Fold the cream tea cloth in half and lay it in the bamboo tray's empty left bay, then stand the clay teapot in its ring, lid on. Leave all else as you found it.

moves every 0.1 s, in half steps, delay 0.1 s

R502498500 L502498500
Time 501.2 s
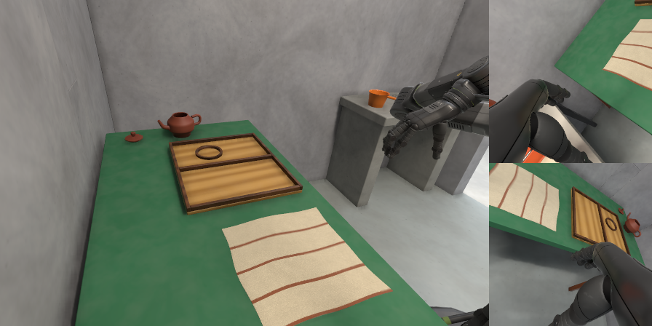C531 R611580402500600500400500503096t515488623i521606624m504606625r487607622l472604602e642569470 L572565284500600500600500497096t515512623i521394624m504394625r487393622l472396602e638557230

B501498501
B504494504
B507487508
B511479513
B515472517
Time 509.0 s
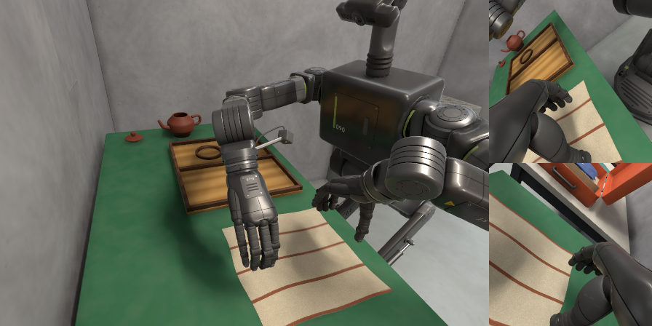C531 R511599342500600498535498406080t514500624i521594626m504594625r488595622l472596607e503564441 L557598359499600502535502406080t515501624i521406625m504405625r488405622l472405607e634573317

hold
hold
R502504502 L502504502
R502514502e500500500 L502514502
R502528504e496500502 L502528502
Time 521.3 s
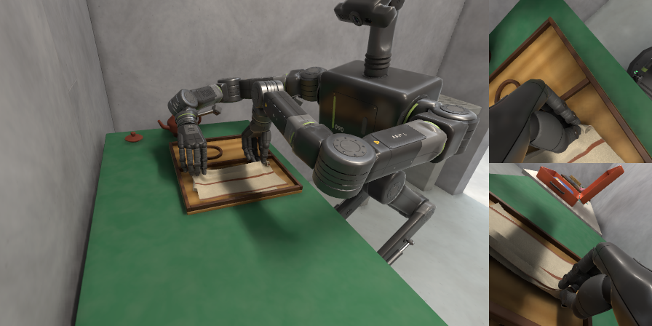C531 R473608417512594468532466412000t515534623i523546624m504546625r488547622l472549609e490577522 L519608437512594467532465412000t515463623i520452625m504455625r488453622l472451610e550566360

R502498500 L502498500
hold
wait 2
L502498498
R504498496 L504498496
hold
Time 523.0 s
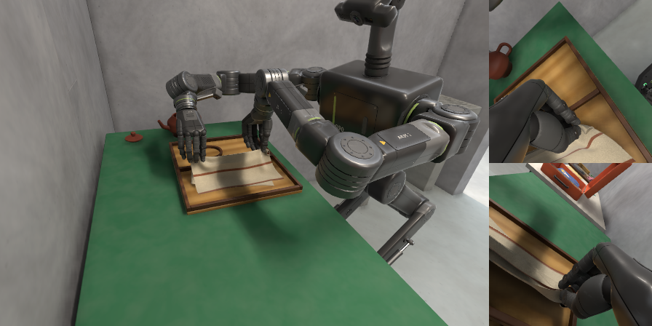C531 R472595420507598481533480408000t515534623i523546624m504546625r488547622l472549609e488567519 L518595440506598482533481408000t515463623i520452625m504455625r488453622l472451610e551564358

R490424539517500506500e498452500 L487426541517500506500
R485428547515500506500e502460504 L487430547515500506500e487462527
R484434551513500506500e501464506 L484434551513500506500e491442525
R484444553513500506500 L484444553511500505500e493430525
R482458554512500503500 L482458554512500503500e495430530
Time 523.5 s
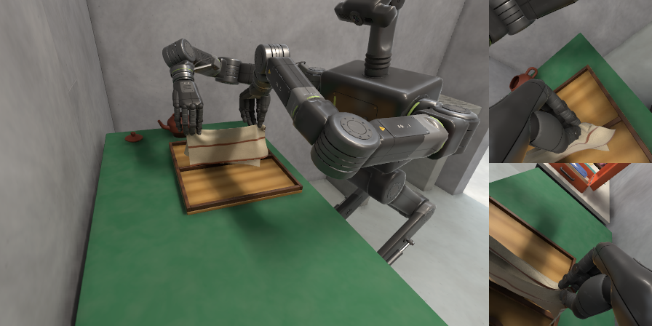C531 R469581430502600493534492406000t515534623i523546624m504546625r488547622l472549609e488559520 L514580450503600493534493406000t515464624i520452625m504455625r488453622l472451610e549556362

R482472554510500503500 L484474555510500503500e494444534
R484482553508500503500 L484482551508498503500e494456534
R487488541506500503500 L487490541506498503500e494468532
R493492529 L491492529e498478522
R499494512502498500500 L496496514504500502500e499488512
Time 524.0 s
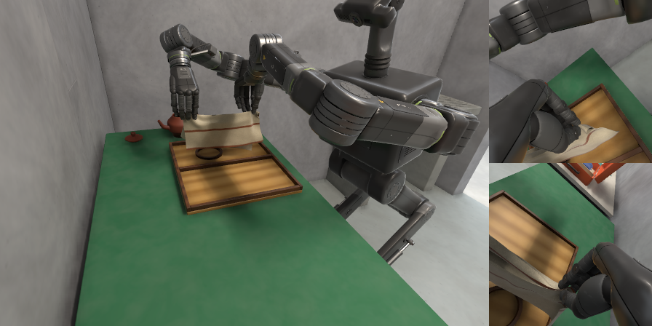C531 R464576443500600499534499406000t515534623i523546624m504546625r488547622l472549609e490555525 L509575463501600499535499406000t514464624i520452625m504455625r488453622l472451610e548542370

R502498504
hold
hold
hold
hold
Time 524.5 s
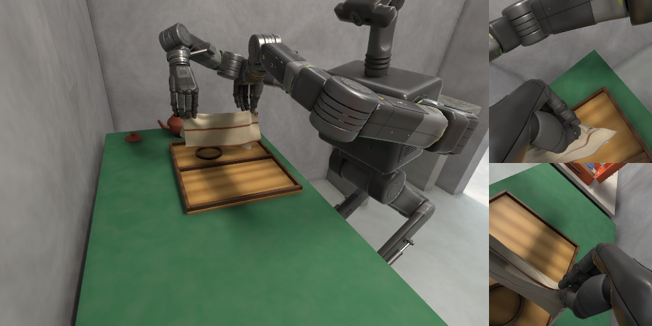C531 R464576443500600500535500406000t515534623i523546624m504546625r488547622l472549609e490555525 L509575463500600500534500406000t514464624i520452625m504455625r488453622l472451610e548542370

hold
hold
hold
hold
hold
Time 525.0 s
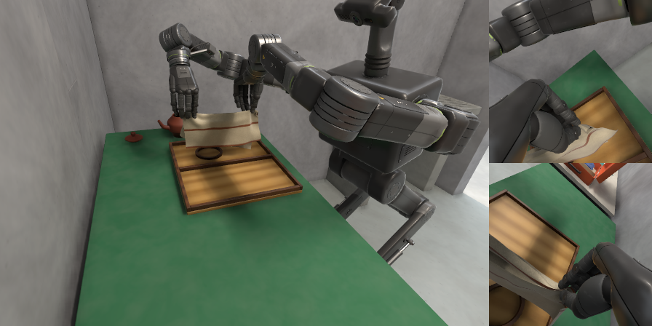C531 R464576443500600500535500406000t515534623i523546624m504546625r488547622l472549609e490555525 L509575463500600500534500406000t514464624i520452625m504455625r488453622l472451610e548542370

hold
hold
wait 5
R505506494502500500500 L505506494
R505516489504500502500 L507518489502500500500e506500485
R511536477506500503500 L511536477504500500500e510510469
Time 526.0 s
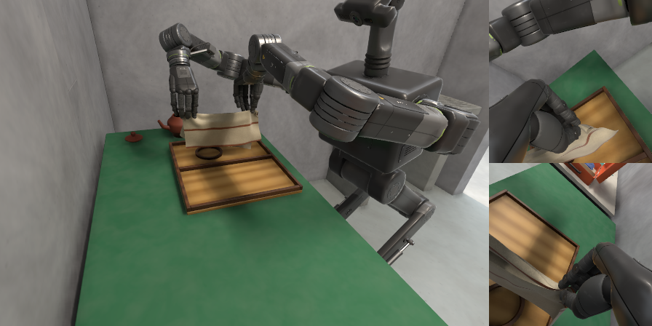C531 R464576443500600500534500406000t515534623i523546624m504546625r488547622l472549609e490555525 L509576463500600500534500406000t514464624i520452625m504455625r488453622l472451610e548542370

R514548467508500503500 L514546467508500503500e513528453
R519554458510500503500 L519554458510500503500
R520550450509500505500 L522552450511500505500
R525546440511500505500 L525548440513500506500
R527540435513500506500 L525540434513500506500
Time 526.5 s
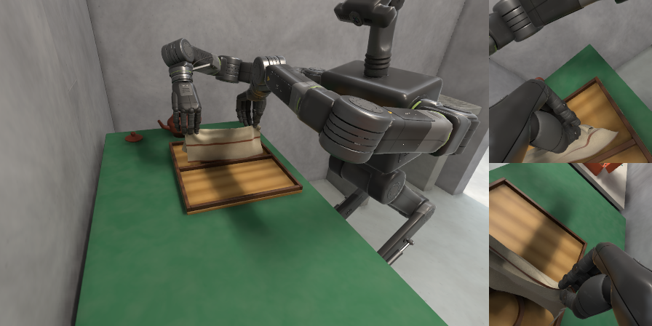C531 R466587436498600506534507406000t515534623i523546624m504546625r488547622l472549609e488558520 L512587456498600506534506406000t514464624i520452625m504455625r488453622l472451610e552549359

R528536433515500506500 L526536432514500504500
R525534434513500506500e487494438 L527534435514500504500
R525530440511500505500 L525532438514500504500
R522526444509500505500 L525530442511500505500e555542444
R522524448509500505500 L522526446510500503500e554536452
